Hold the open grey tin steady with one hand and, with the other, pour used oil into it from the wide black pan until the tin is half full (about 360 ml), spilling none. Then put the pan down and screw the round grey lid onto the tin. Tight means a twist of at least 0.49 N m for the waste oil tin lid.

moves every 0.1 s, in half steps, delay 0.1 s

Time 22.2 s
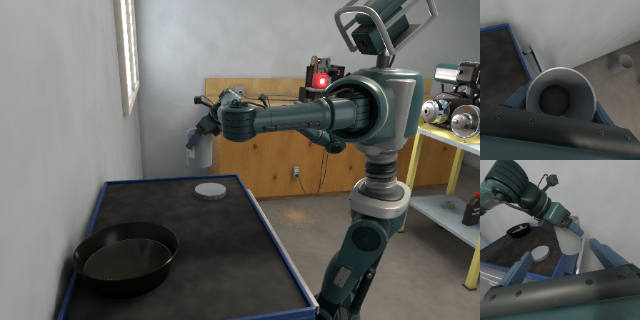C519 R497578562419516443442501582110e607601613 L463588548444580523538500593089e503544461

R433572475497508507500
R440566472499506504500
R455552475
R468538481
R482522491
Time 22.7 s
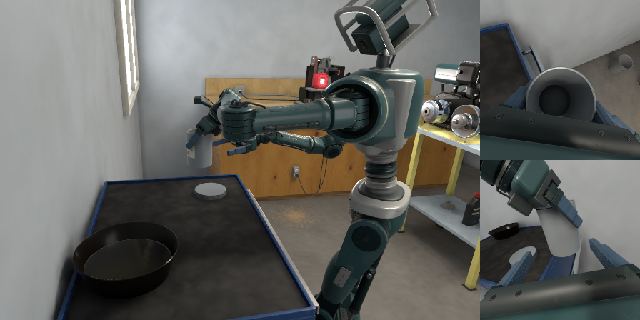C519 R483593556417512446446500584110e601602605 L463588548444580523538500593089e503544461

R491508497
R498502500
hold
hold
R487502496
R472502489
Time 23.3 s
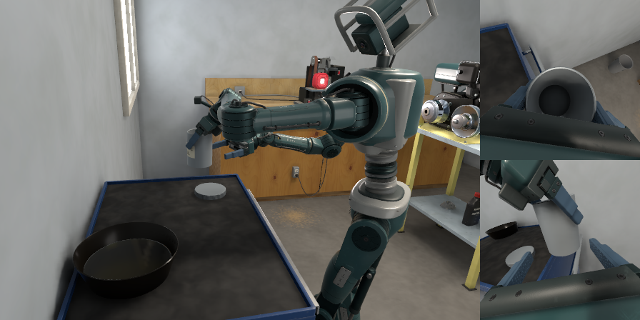C519 R481595555416512446446500584110e599601604 L463588548444580523538500593089e503544461

R452502478
R438504468
R435504464
R441504465
R457502473
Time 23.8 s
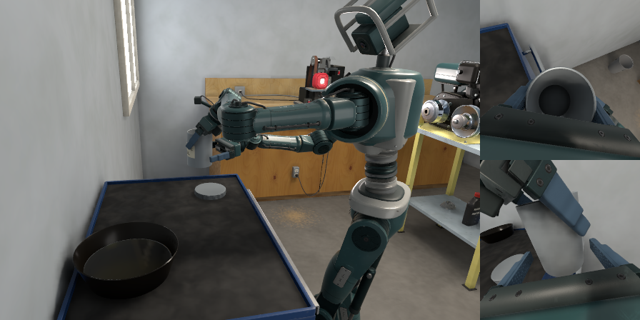C519 R467596547417512446446500584110e586594595 L463588548444580523538500593089e503544461

R473500482
R486502492
R496500499
hold
R500500500500500500464
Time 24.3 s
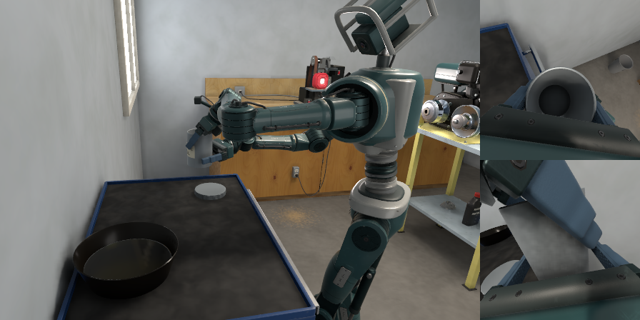C519 R463596545417512446446500584110e582592592 L463588548444580523538500593089e503544461

hold
hold
hold
hold
hold
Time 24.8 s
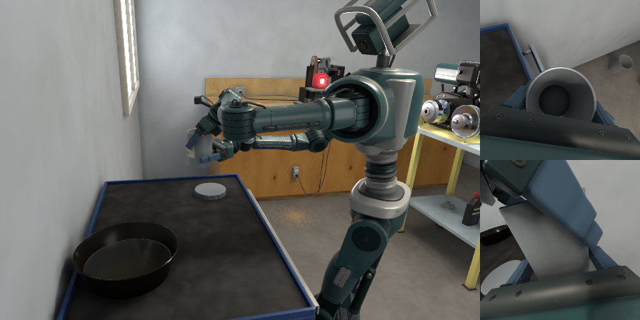C519 R463596545417512446446500584089e582592592 L463588548444580523538500593089e503544461

hold
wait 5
L502500500500500500521
hold
hold
hold
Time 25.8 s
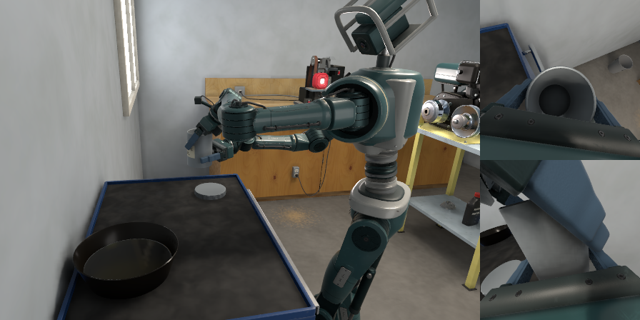C519 R463596545417512446446500584089e582592592 L463588548444580523538500593110e503544461

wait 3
L500498500
L508490497
L517476493
R500498500 L526456485
L533436478500498500500
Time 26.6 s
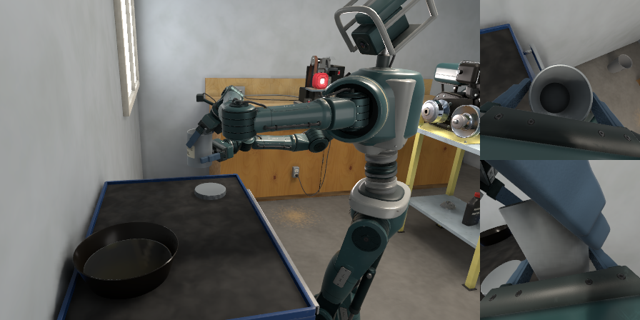C519 R463596545417512446446500584089e582592592 L466583546444580523538500592110e503543459

L530432464502494500500
L521438444504488499500
L506450420506480497460e524478439
L495464401508472497460e533484429
L486472393508468499460e540488424
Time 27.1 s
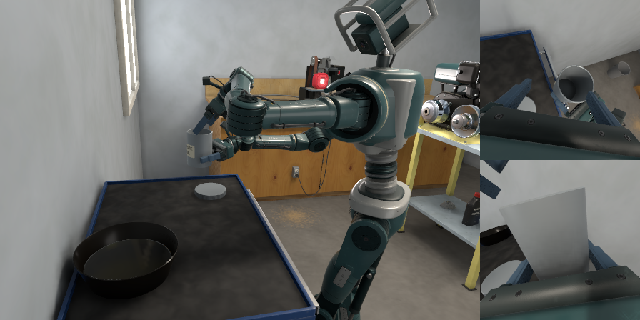C519 R463595545417512446446500584089e582591592 L471568529442579518525496597097e508537446

L481476390508468499460
L477478390510468498460
L479482388510468498500
L480486386508468499500
L485490387508468499500
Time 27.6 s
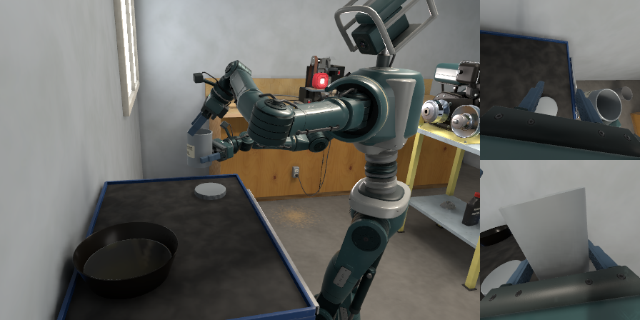C519 R463596545417512446446500584089e582591592 L466562500439579508496487599052e522537426

L489496386508468499500
L495498387508470499500
L501502386508472499500
L507508385508470499500
L511514388508470499500e576506459
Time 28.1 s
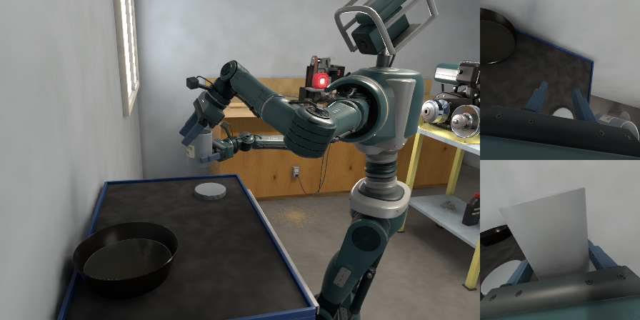C519 R463596545417512446446500584089e582591592 L465562469439579496468480593048e542537412

L518518389508470499500e579508462
L524522390508470499500e582508468
L530526391508470499500e583506474
L533530395510470498500e584508481
L533534395510468498500e579508486
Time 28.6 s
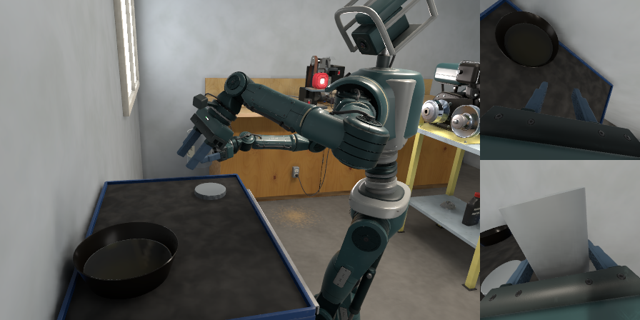C519 R463596545417512446446500584089e582592592 L472568440442580486444473579048e564539405

L531536395508468499500e570508492
L531538397508468499500
L527542398510468498500
L523544399508470499500
L514546406508474499500
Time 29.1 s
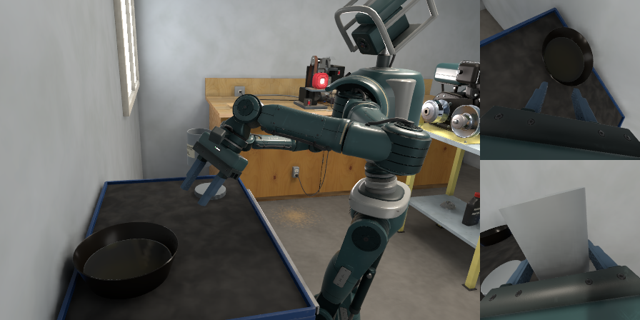C519 R463596545417512446446500584089e582591592 L480579413448582477424468557048e580541404

L505548424506478499500e513514502
Re499502496 L495544448504486497500
L491532471
L492518489500498500500
L496506499
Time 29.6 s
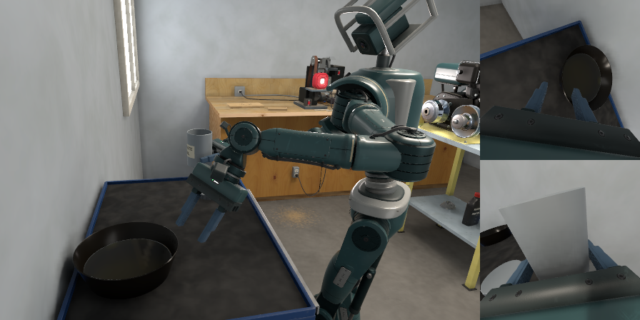C519 R463596545417512446446500584089e582592591 L480588400452584474418467547048e581544404

hold
L500500500
hold
L495504497
L486512492
L475528484500500500482
L463546476
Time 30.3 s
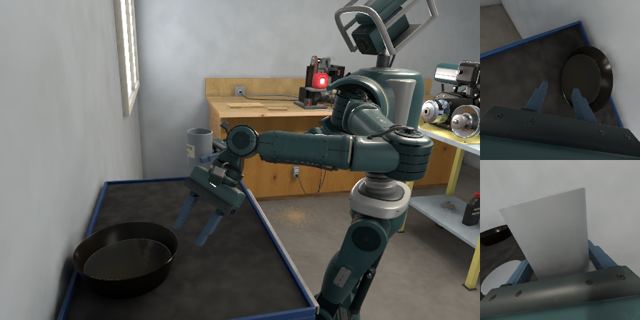C519 R463596545417512446446500584089e582592591 L478590399452584474418467547047e578544404

L457556473
L457560475
L464556480
L473546484
L482530491500500500470
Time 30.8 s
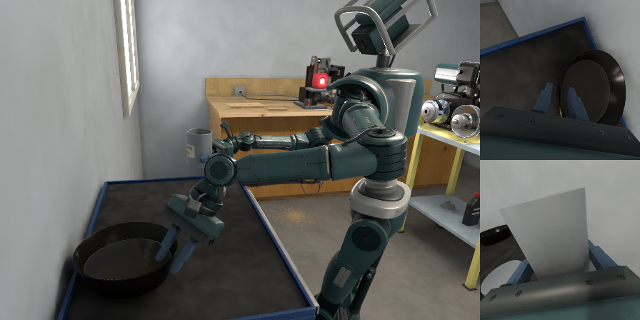C519 R463596545417512446446500584089e582592591 L468605392452584474418468547030e567544404

L491516495
L496506499
hold
hold
hold
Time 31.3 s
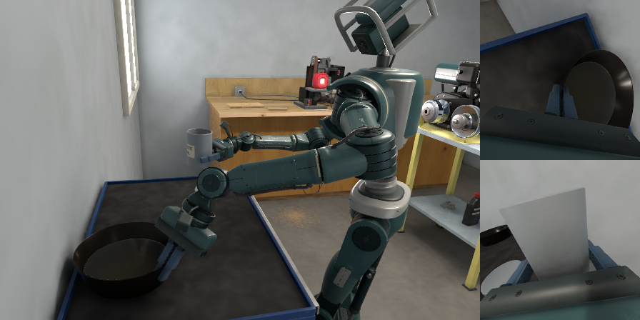C519 R463596545417512446446500584089e582592591 L466608391452584474418468547003e565544405

hold
hold
hold
hold
hold
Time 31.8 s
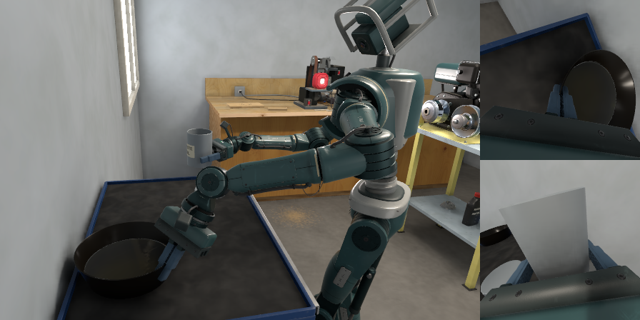C519 R463596545417512446446500584089e582592591 L466608391453584473417469547003e565544405

L500494500
L500486500
L498474500
L498462502
L500464502
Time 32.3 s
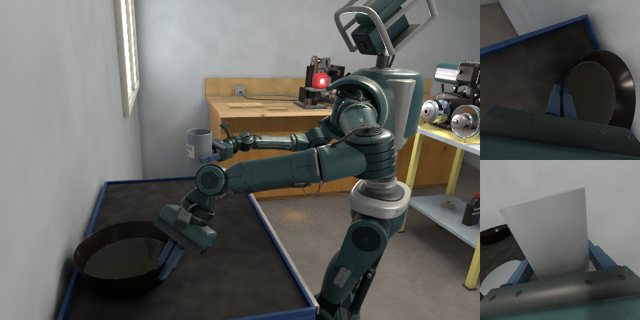C519 R463596545417512446446500584089e582592591 L466605391454584473417470547003e565543405

L500468502
R500500500 L500480500
hold
hold
L500494502501500506500
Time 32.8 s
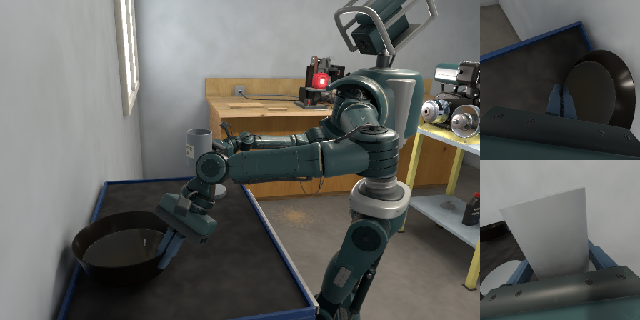C519 R463596545417512446446500584089e582592591 L466601391453584473417469547003e566543405

hold
L500494502503500506500
hold
L500496502503500506500
Le502508500
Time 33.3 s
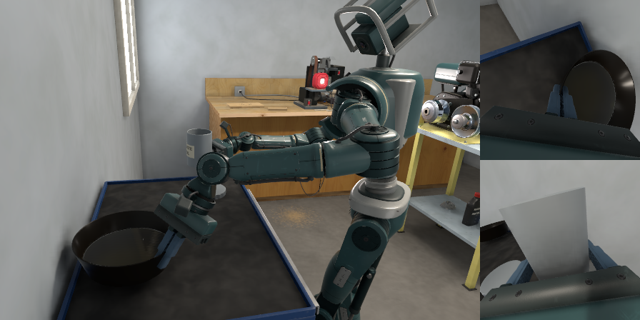C519 R463596545417512446446500584089e582592591 L466601391452584473418468547003e566543404

hold
hold
L499490506503502504500
L496486513503506504500
L494478521501510504500
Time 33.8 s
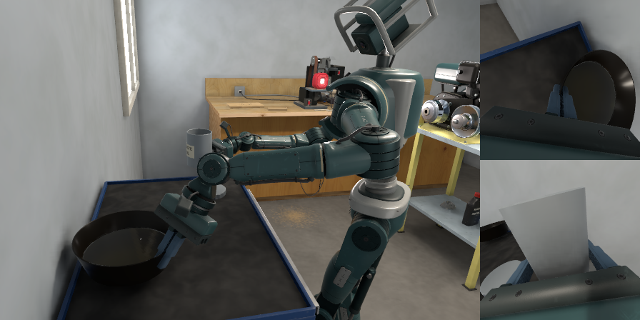C519 R463596545417512446446500584089e582592591 L466600392452584475418468548003e566543404

L491472530501514504500
L488462539501518504500e496504501
L486456547501522504500e494506501
L483450554501526504500e490502502
L482446560501528504500e484500503
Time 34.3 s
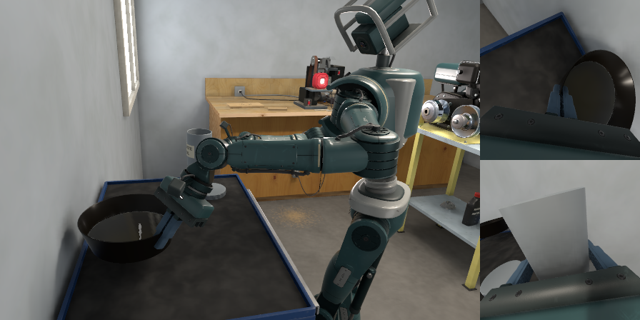C519 R463596545417512446446500584089e582591591 L462593401449584482427468561003e565543405

L480444562501528504500e478500504
L481446564501530504500
L479450567501530504500
L477454567501530504500
L475458569502530502500
